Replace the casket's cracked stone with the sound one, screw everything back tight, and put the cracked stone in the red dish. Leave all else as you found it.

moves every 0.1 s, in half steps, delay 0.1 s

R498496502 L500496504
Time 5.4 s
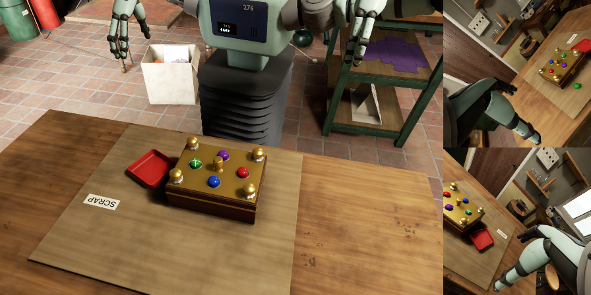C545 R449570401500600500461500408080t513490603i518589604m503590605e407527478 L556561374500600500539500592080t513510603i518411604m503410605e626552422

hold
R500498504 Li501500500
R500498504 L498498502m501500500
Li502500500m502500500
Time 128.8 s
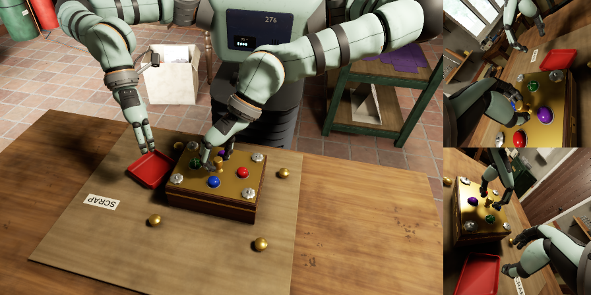C545 R454604361500600500533500406042t512512604i520567605m505567605e403567443 L493610350500600500580500559026t513480604i520441605m505441606e583547377

Lt501489499i499509498m498509497
Lt501485497m499509497
Lt502484495i499509497m500509496
R502496504 Lt502484495i499509497m500508496
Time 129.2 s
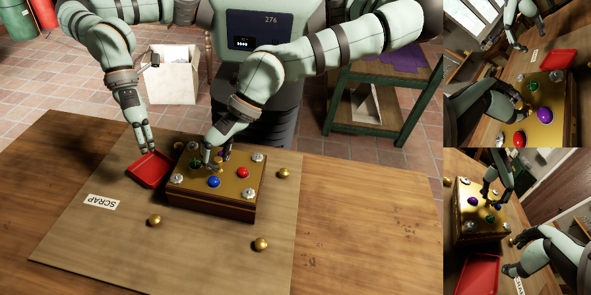C545 R454604361500600500533500406042t512512604i520567605m505567605e403567443 L493610350500600500580500560013t514473604i519446604m503448604e583547377

Lt501484494m500508496
Lt500483494
hold
hold
Lt501484494
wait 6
L500490504
L500482504
L500474502
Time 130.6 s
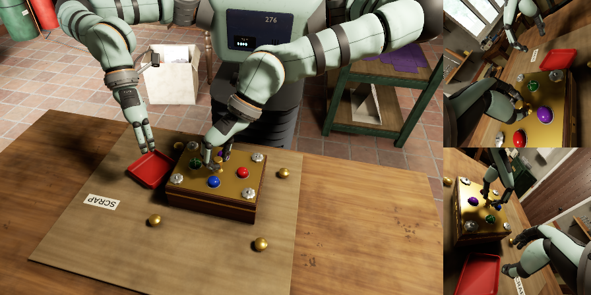C545 R454604361500600500533500406042t512512604i520567605m505567605e403567443 L493610350500600500580500560012t513472604i519446605m503449603e583547377

L502470502
R502496504 L502466504
L502470504
L502480504
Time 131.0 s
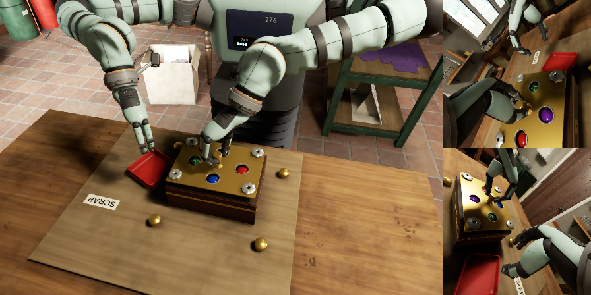C545 R454604361500600500533500406042t512512604i520567605m505567605e403567443 L493605350500600500580500559012t513472604i519446605m503449603e583545378

hold
hold
hold
hold
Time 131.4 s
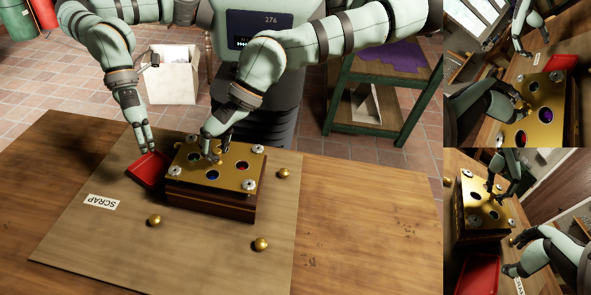C545 R454604361500600500533500406042t512512604i520567605m505567605e403567443 L493604350500600500580500559012t513472604i519446605m503449603e583544378

hold
L504494504
hold
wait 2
R504484502 L512488501
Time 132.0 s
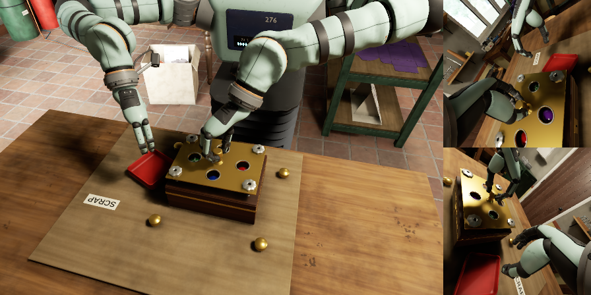C545 R454604361500600500533500406042t512512604i520567605m505567605e403567443 L493604350500600500580500559012t513472604i519446605m503449603e584544378

R510474501 L524484498
R530478495 L533482493500500502500
R551490489500502500500 L543484492e535498505
R565504486 L555486487e543500506
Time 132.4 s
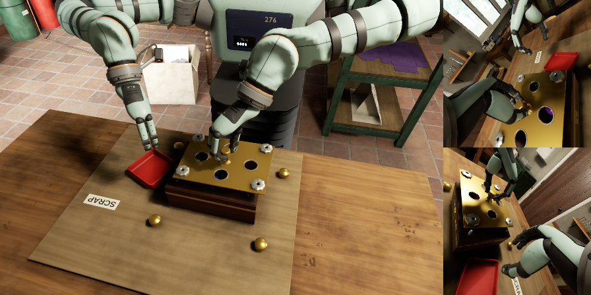C545 R458601360500600500533500406042t512512604i520567605m505567605e405565441 L498602349500600500580500560012t513472604i519446605m503449603e588544379

R571510483500504500500 L563486484e547506505
R569512483 L563490486e549508507
R561512486 L561492488e547508509
R551512491498502500500 L551492489502500502500e539508508
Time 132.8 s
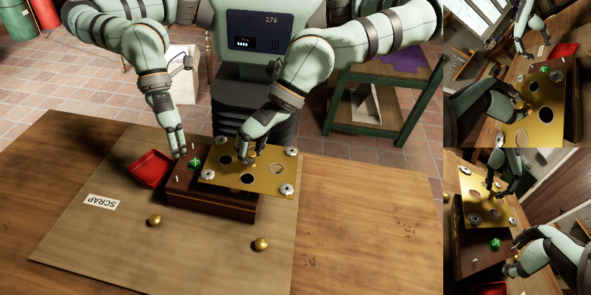C545 R473604355500600501531501405042t512512604i520567605m505567605e412566431 L511601345499600500580500559011t513472604i519446605m503449603e599544381

R542512494 L541492492
R526514497500502500500 L530492495
R510516501 L520494498
R502508502 L510492499
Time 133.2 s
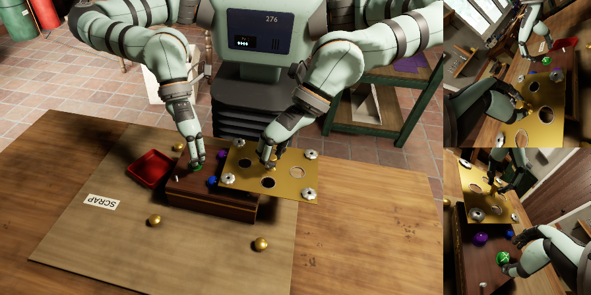C545 R480607354500600501529501404042t512512604i520567605m505567605e417567425 L520601343498600501580501559011t513472604i519446605m503449603e607546383

R500502502 L504492502
hold
L500492504
hold
hold
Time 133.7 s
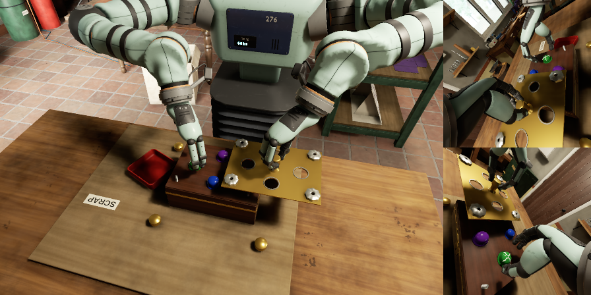C545 R480609353500600501529501404042t512512604i520567605m505567605e418568425 L521601342499600501580500559011t513472604i519446605m503449603e608546383

hold
hold
hold
R498496504 L496492504
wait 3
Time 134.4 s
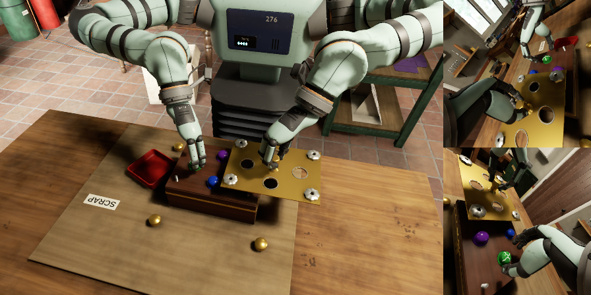C545 R480609353500600501529501404042t512512604i520567605m505567605e417568425 L520601342499600501580500559011t513472604i519446605m503449603e608546383

R498504504t501506500i500495500m500495500
R498512504498500500500
R498516502i500495500m500495500
R500518502t500505500i500495500m500495500
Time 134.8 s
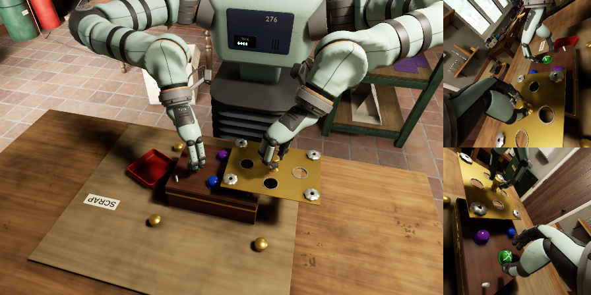C545 R480610354500600500529500404035t513516605i520563605m505563605e417569425 L520601342499600501580500559011t513472604i519446605m503449603e608546383

R500514504t500504500i500495500m500495500
R500508504t500504500i500495500m500495500
Rt500504500i500495500m500495500
R500498504t500504500i500495500m500495500
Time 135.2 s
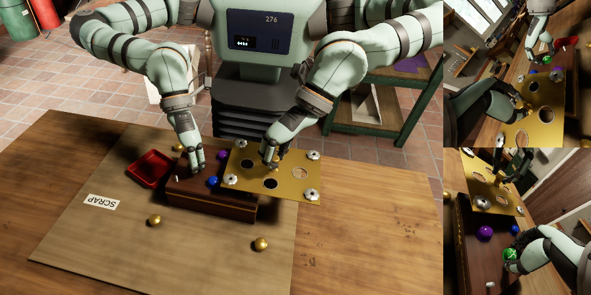C545 R480614353500600500529500404023t513521605i520557605m505557605e417571425 L520601342499600501580500559011t513472604i519446605m503449603e608546383

Rt500505500i500495500m500495500
Rt500499500i499500500m500495500
Rt500503499i499498499m500499499
Rt501509498i499496499m500498499
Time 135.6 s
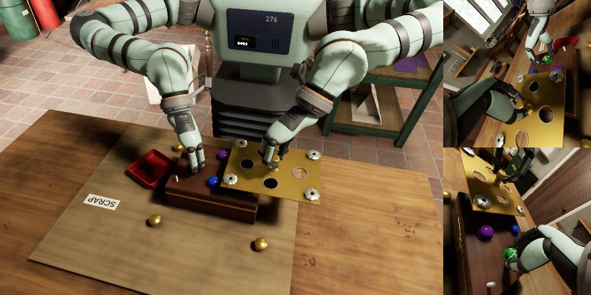C545 R480614353500600500529500404019t513522605i521554606m505553606e417571425 L520601342499600501580500559011t513472604i519446605m503449603e608546383

R500494504t501512497i499495499m500498498
R501478508
R504464518500498500500i499494498m500495498
R515466547500490500500i499493498
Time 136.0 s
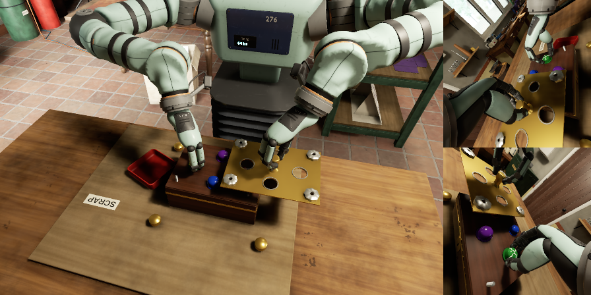C545 R480612354500600500529500404017t513524604i520555606m505554605e417570425 L520601342499600501580500559011t513472604i519446605m503449603e608546383

R523476574500482500500
R527488592500476500500t501511497
R529498596500476500500t501513496i499493498m500494498
R527520588502476500500t501514496i499492498
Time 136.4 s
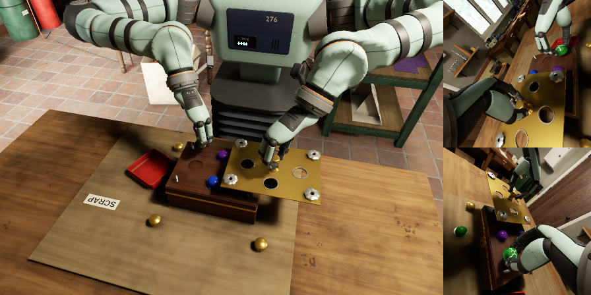C545 R484608367500600499541500409017t513524604i520554605m505553605e413567430 L520601343499600501580500559011t513472604i519446605m503449603e608546383

R521542572502476500500
R514566545502476500500
R506578520502478500500 L500492502
R501572508500484500500
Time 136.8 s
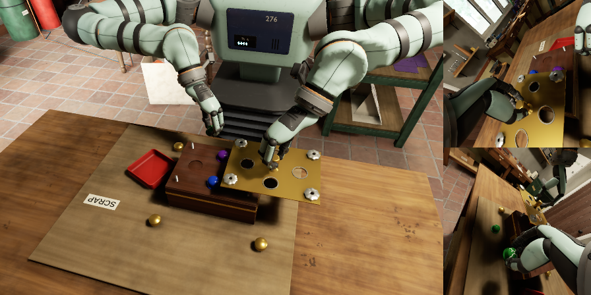C545 R489617382499600500556500417017t513524604i520554605m506553605e409572434 L520601343499600501580500559011t513472604i519446605m503449603e608546383

R500558504500490500500
R500538504500494500500
R500522502
R500510502
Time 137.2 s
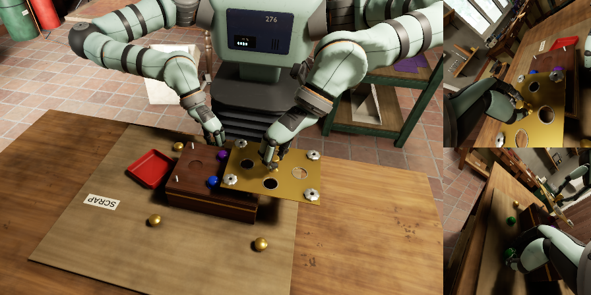C545 R489630383500600500563500423017t513524604i520554605m506553605e409582435 L520601342499600501580500559011t513472604i519446605m503449603e608546383

hold
hold
Rt501510497i499494498m499495498
Rt500503499i500498499m500498499
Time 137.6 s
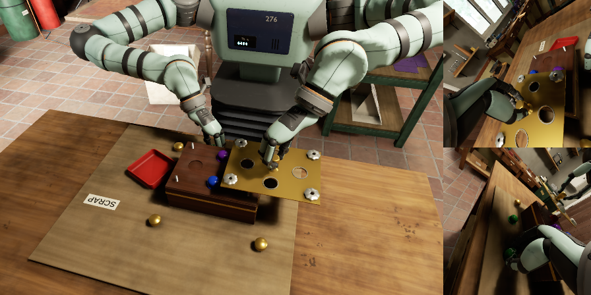C545 R489632382500600500563500423017t513524604i520554605m506553605e409583435 L520601342499600501580500559011t513472604i519446605m503449603e608546383

Rt500499500i500501500m500501500
Rt500499500i500502500
Rt500499500i500502500m500502500
Rt500498500i500503500m500503500
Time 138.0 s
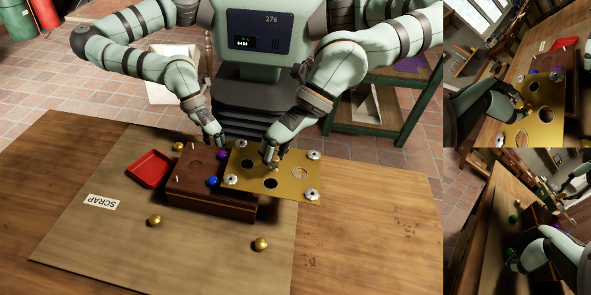C545 R489632382500600500563500423020t512522604i520555605m505554605e409583435 L520601342499600501580500559011t513472604i519446605m503449603e608546383

Rt500495500i500506500m500507500
Rt500490500i500511500m500511500
hold
Ri500506500
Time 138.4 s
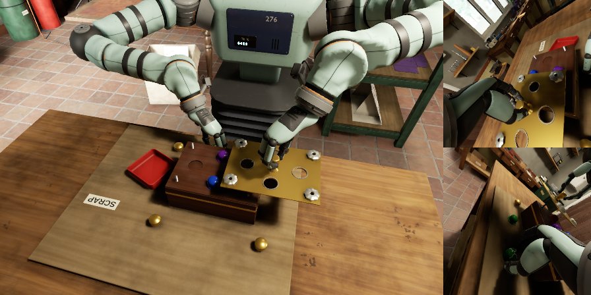C545 R489632382500600500563500423037t512514604i520565605m506564605e409583435 L520601342499600501580500559011t513472604i519446605m503449603e608546383

hold
hold
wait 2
R500494504
R502478504
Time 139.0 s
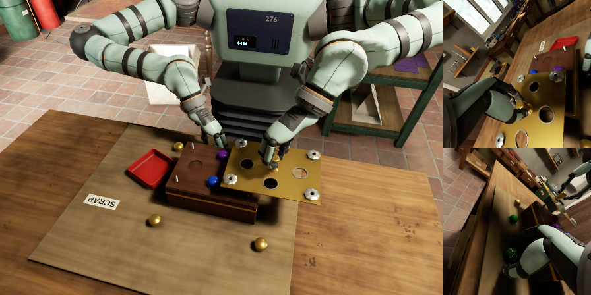C545 R489632382500600500563500423042t512512604i520567605m506566605e409583435 L520601342499600501580500559011t513472604i519446605m503449603e608546383

R508460499500498500500
R523460492500486500500
R541468486500472500500
R554480481500466500500
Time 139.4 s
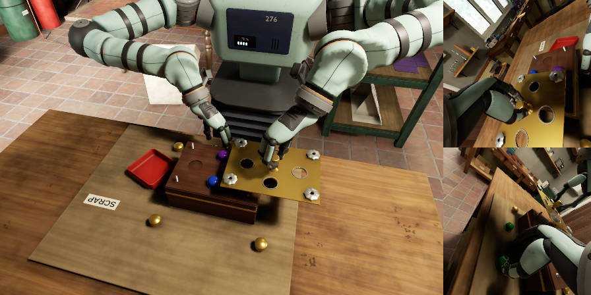C545 R492625381500600500569500428042t512512604i520567605m506566605e410579433 L520601343499600501580500559011t513472604i519446605m503449603e608546383

R558490478500464498500
R558496478498464498500
R554498481498468500500
R543504486500478500500
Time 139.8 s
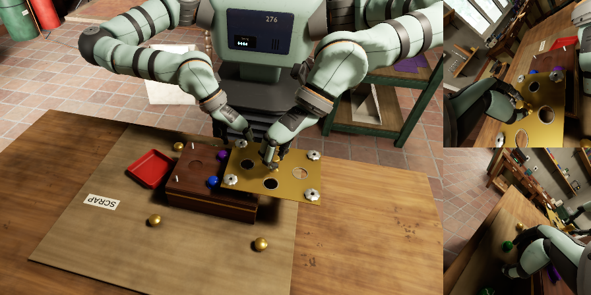C545 R505624376500600500586500449042t512512604i520567605m506566605e419580423 L520601342499600501580500559011t513472604i519446605m503449603e608546383

R527512493500488500500
R514510499
R504504502498498498500
hold
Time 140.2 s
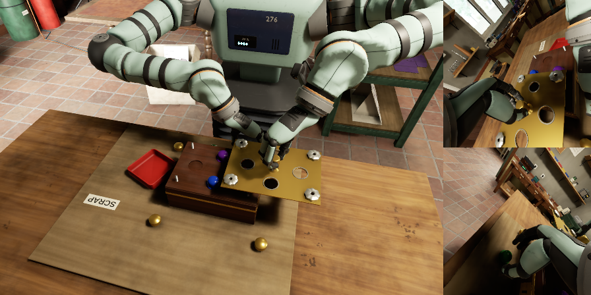C545 R510626374500600500590500456042t512512604i520567605m506566605e425583419 L521601342499600501580500559011t513472604i519446605m503449603e608546383

hold
hold
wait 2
R502504500t500506500i500495500m500495500
R506512497500500502500
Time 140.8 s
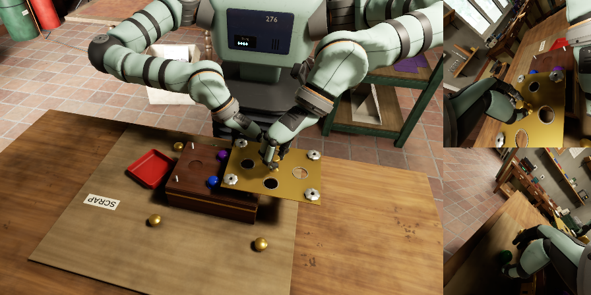C545 R510627374500600500590500457042t512512604i520567605m506566605e425583419 L521601342499600501580500559011t513472604i519446605m503449603e608546383

R504516500i500495500
R502516502500500500500t500505500i500494500m500495500
R500512504t500504500i500495500m500495500
R500508504t500504500i500494500
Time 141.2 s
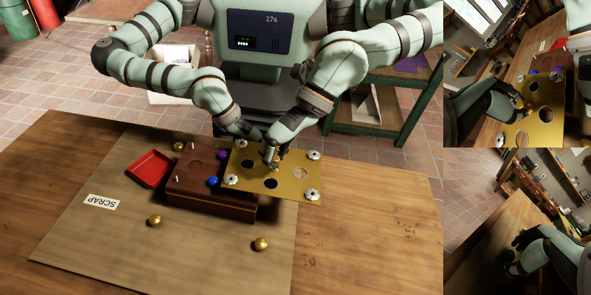C545 R511630373500600500590500457031t512517604i520561605m505561605e427585418 L521601342499600501580500559011t513472604i519446605m503449603e608546383

Rt500504500i500494500m500495500
R500500502t500504500i500494500m500495500
Rt500505500i499494500
Rt501500500i499499500m500495500
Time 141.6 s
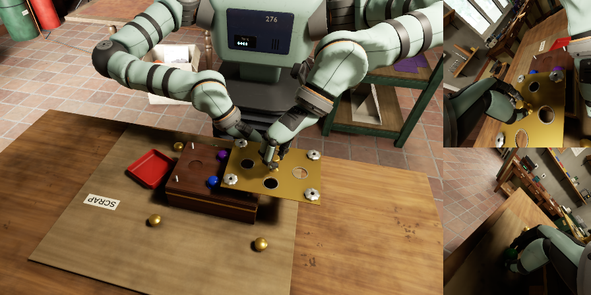C545 R511632373500600500590500457020t512522605i521554606m505555605e427587418 L520601342499600501580500559011t513472604i519446605m503449603e608546383

R498496504t500503499i499497499m500499499
Rt501509497i499495498m500497498
R498492504t501514496i499494498m500497498
R500472504500502500500
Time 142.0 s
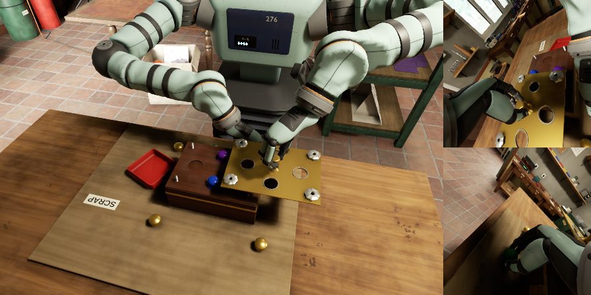C545 R511632373500600500590500457018t513522605i520553605m505553605e427587418 L521601342499600501580500559011t513472604i519446605m503449603e608546383

R500446502500506500500i499493498m500495499
R500420502500518500500
R500400504500530500500
R500392504500534500500t501513497m499494498
